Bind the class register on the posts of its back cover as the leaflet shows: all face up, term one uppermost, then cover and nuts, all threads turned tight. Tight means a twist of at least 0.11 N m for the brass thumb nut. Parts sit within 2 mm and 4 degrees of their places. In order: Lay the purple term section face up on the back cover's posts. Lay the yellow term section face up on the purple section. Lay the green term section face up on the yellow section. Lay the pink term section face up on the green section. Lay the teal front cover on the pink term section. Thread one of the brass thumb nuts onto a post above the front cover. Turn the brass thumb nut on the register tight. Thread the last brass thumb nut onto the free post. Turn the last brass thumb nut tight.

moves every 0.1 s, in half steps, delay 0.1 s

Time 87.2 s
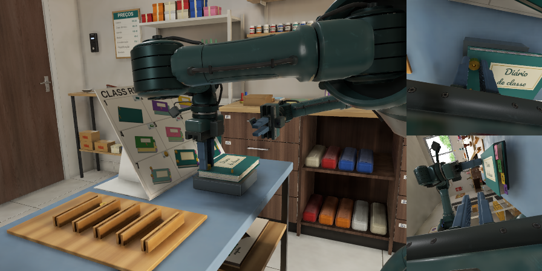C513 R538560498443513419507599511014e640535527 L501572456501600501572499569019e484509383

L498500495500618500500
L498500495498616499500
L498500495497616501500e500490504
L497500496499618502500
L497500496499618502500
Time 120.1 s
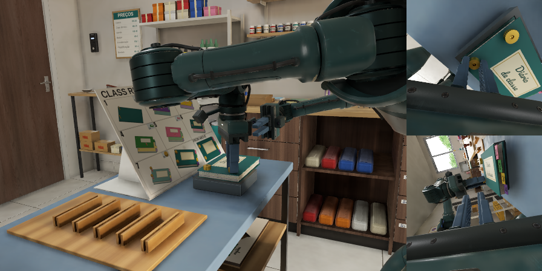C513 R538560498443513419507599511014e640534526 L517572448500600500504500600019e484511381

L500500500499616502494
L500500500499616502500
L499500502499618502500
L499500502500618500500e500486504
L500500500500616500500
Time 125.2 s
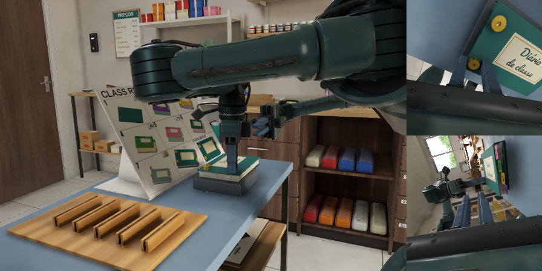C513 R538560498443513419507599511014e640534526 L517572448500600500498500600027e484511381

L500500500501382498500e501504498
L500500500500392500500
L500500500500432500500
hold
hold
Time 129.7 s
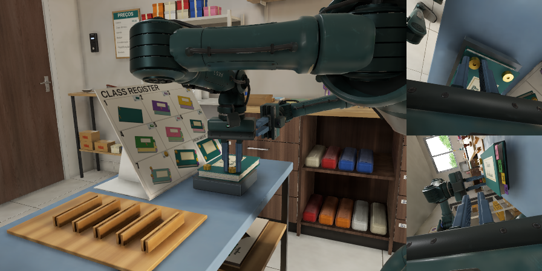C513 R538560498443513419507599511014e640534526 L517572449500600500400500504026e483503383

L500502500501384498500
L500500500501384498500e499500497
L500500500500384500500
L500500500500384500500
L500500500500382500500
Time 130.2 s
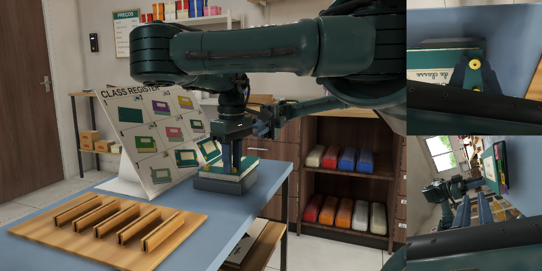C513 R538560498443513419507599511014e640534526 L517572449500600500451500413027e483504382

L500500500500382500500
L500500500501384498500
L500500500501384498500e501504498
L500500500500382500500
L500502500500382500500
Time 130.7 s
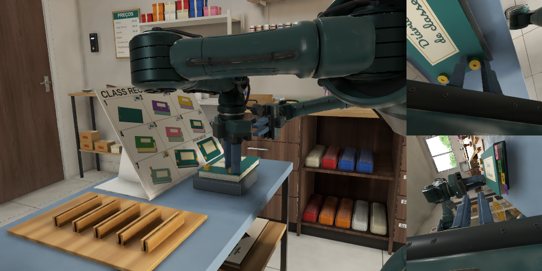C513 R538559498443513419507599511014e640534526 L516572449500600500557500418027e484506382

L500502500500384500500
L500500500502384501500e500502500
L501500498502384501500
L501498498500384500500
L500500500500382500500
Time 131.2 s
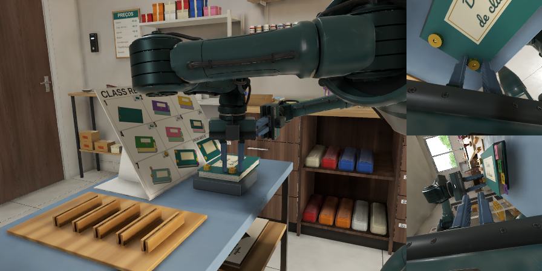C513 R538560498443513419507599511014e640534526 L517572448499600500599501515027e484508382

L500500500501382498500e502506501
L500500500501384498500
L500500500500384500500
L500500500500382500500e500504500
L500500500500382500500
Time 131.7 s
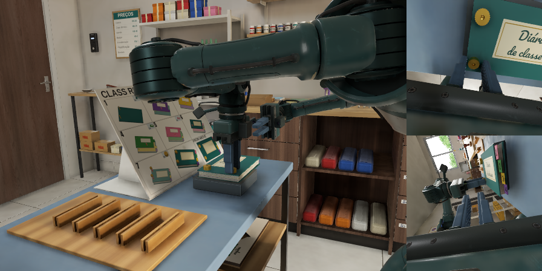C513 R538560498443513419507599511014e640534526 L517572448500600500530500595027e484510381

L500500500500384500500
L500500500500384500500
L500500500501392498500
L500500500500432500500
L500500500500476500500
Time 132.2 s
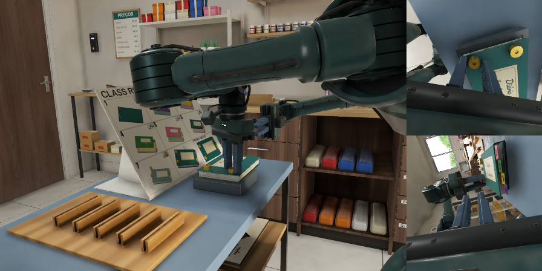C513 R538560498443513419507599511014e640534526 L517572448500600500433500574027e484513381

hold
hold
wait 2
L500502500
hold
hold
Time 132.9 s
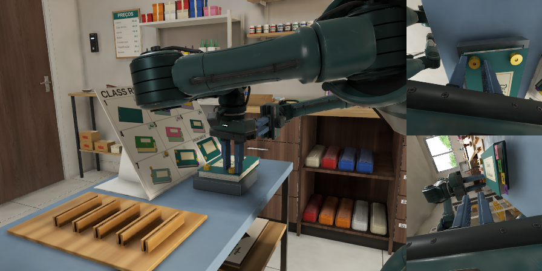C513 R538560498443513419507599511014e640534526 L517573449500600500430500571027e484513381

hold
L500500500500550500487e499490502
L500500500500598500500
L500500500499614502500
L500500500499616502500
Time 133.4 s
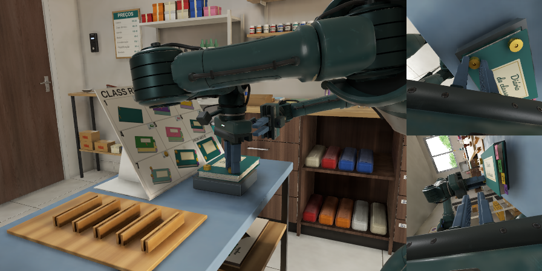C513 R538560498443513419507599511014e640534526 L517573448500600500481500598019e484512381

L499500502500618500500e499490502
L499500502500618500494
L500500500500616500500
L500500500500616500500
L500500500500618500500e499486502
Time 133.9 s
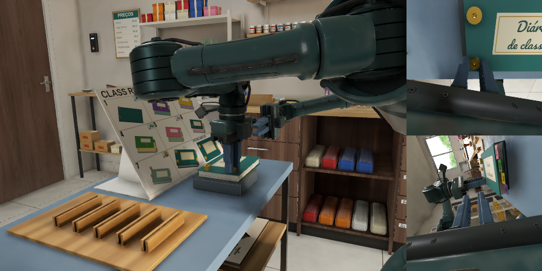C513 R538560498443513419507599511014e640534526 L517573448500600500580500560019e484510382

L500500500500618500500
L500500500500616500500
L500500500500616500500
L500500500499618502500
L500500500499618502500
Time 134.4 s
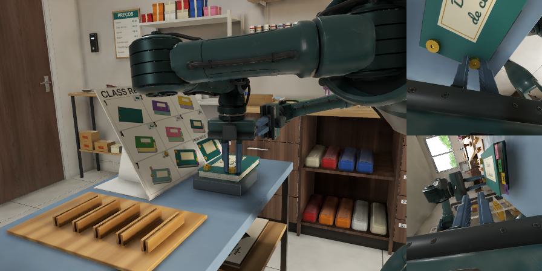C513 R538560498443513419507599511014e640534526 L516573448500600500589500455019e484507382

L502500501500616500500e499488502
L502500501500616500500
L502500501500618500500
L502500501500618500500
L503500499500616500500
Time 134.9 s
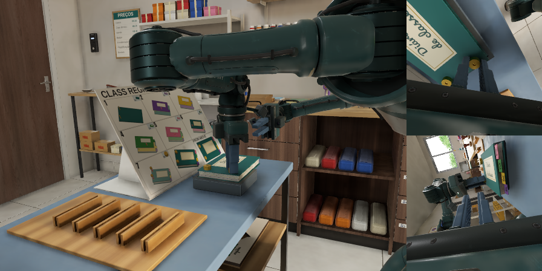C513 R538560498443513419507599511014e640534526 L516573449499600501499501400019e483505382

L503500499500616500500e501492503
L501500498498618499500
L501500498498618499500
L501500498499616502500
L501500498499616502500
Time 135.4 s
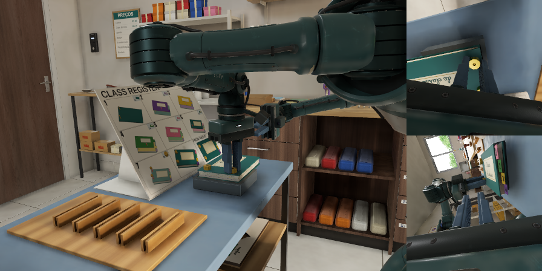C513 R538560498443513419507599511014e640534526 L517573449500600501410500457019e483504382

L501500498497618501500e498488504
L501500498497610501500
L499498497500568500500
L499498497500522500500
hold
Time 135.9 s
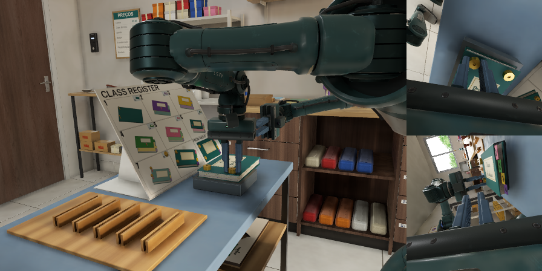C513 R538560498443513419507599511014e640534526 L517573448500600500405500530019e483502383

hold
L500500500500452500510
L500500500500406500508
L500498500500390500500
L500500500500390500500e500502500
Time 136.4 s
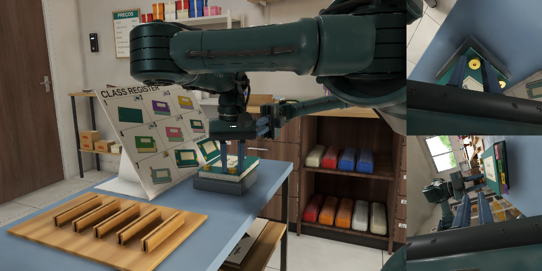C513 R538560498443513419507599511014e640534526 L517573448500600500403500474027e483504383

L500500500500390500500
L500500500501388498500
L500500500501388498500
L500500500500390500500e500502500
L500500500500390500500
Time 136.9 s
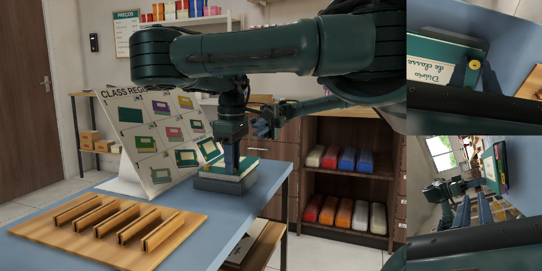C513 R538560498443513419507599511014e640534526 L517573448500600500475500403027e483505382

L500500500502390501500
L500502500500388500500e500506500
L500500500500388500500
L500500500500390500500
L500500500501390498500e501506498
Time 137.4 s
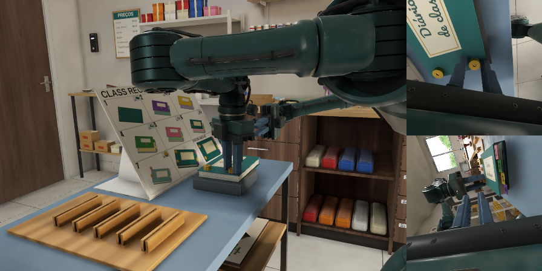C513 R538560498443513419507599511014e640534526 L517573448499600500572500431027e484507382

L500500500503388499500
L500500500502388501500
L500502500500390500500e501506503
L500500500500390500500
L500498500500390500500
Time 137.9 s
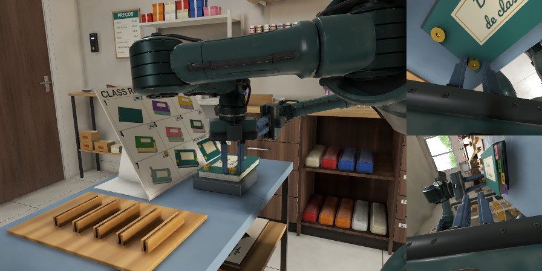C513 R538560498443513419507599511014e640534526 L517573449499600500596501529027e484509382

L500500500500390500500e500506500
L500500500501388498500
L500500500501396498500
L500500500500436500500
hold
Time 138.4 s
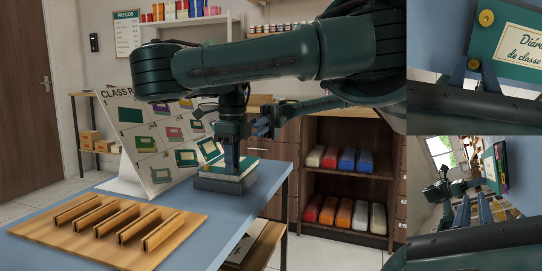C513 R538560498443513419507599511014e640534526 L517573448500600500536500593027e484511381

L500500500
L500500500500500500500
hold
L500500500500508500482
L500500500500550500500e499488502
L500500500500594500500
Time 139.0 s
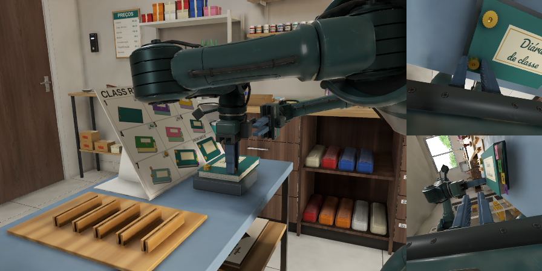C513 R538560498443513419507599511014e640534526 L517573448500600500550500587019e484510382

L500500500500614500500
L500500500500618500500
L500500500499618502500
L500500500499618502500
L500500500499618502500e500488504
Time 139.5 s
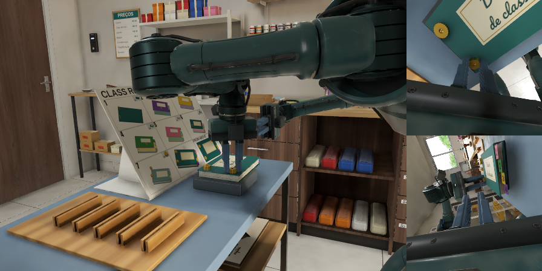C513 R538560498443513419507599511014e640534526 L517573448500600500600500495019e484508382

L500500500500612500500
L500500500500584500500
L500500500500554500500
L500500500500542500500
L500500500500540500500
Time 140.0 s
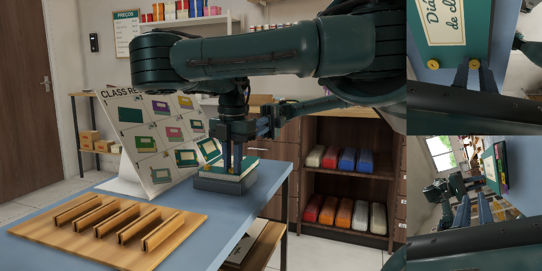C513 R538560498443513419507599511014e640534526 L517573448500600500571500430019e483507382

L500500500500538500500
L500500500499544502500
L500500500499572502500
L500500500500600500500e499486502
L500500500500614500500
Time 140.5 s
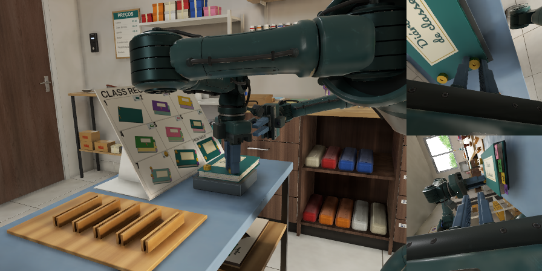C513 R538560498443513419507599511014e640534526 L517573448500600500517500401019e483505382

L500500500500618500500
L500498500500618500500
L500498500500618500500
L500500500500618500500e502490505
L500500500500474500500
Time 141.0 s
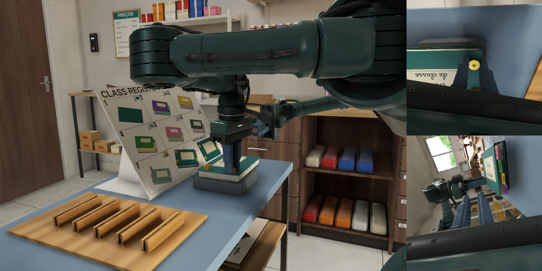C513 R538560498443513419507599511014e640534526 L516573448501600500419501441019e483504382

hold
hold
hold
hold
L500500500500536500500
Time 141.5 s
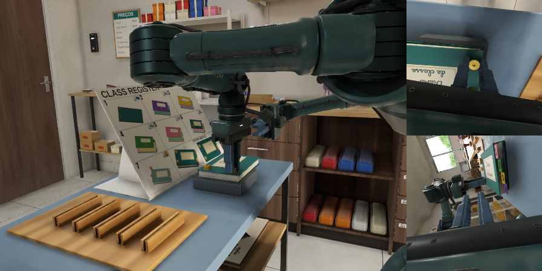C513 R538560498443513419507599511014e640534526 L517573448500600500443500418018e483504382

L500500500500566500500
L500500500500548500500
L500500500500518500500
hold
hold
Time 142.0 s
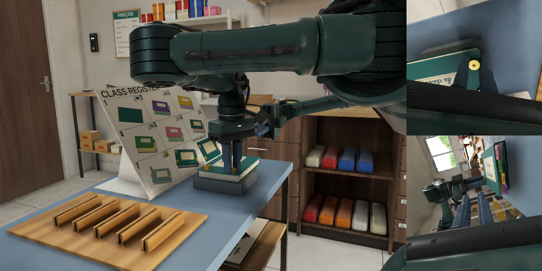C513 R538560498443513419507599511014e640534526 L517573448500600500420500440018e483504382

R500500500500500500531 L500500500500500500527
hold
hold
hold
hold
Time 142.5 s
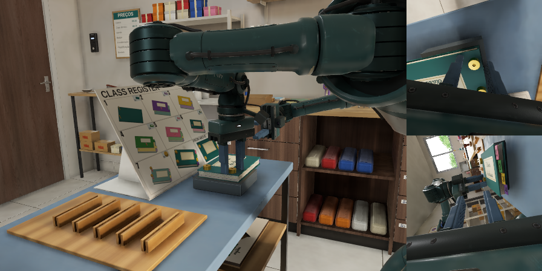C513 R538560498443513419507599511043e640534526 L517573448500600500420500440045e483504382

hold
L500494500
L501460498
L501424489
L507410456
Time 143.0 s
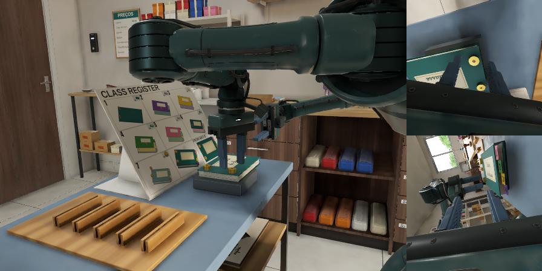C513 R538560498443513419507599511045e640534526 L517564447500600500420500440045e483500380

L510414424
L510432420
L509452435e506476436
L505476464
L502494487
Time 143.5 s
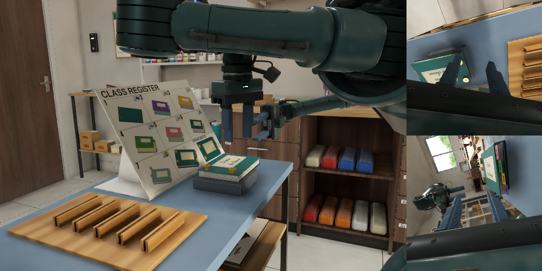C513 R538560498443513419507599511045e640534526 L519548430500600501420500440045e484493363

hold
hold
hold
hold
hold
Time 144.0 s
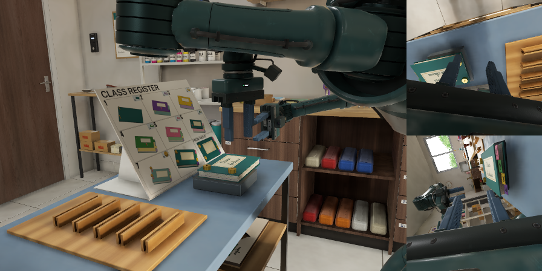C513 R538560498443513419507599511045e640534526 L519548430500600500420500440045e484493363

hold
hold
hold
hold
hold
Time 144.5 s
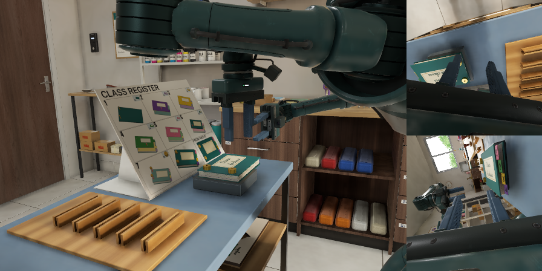C513 R538560498443513419507599511045e640534526 L519548430500600500420500440045e484493364

done
